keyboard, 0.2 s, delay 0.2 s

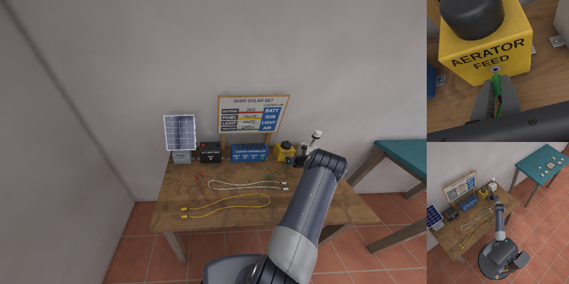R 512 700 688, -3 66 75, 100 0 3, 12. Base. Camera 755, 0 62 78, 100 0 0

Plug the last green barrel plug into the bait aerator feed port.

> a1 r1 w5 x12
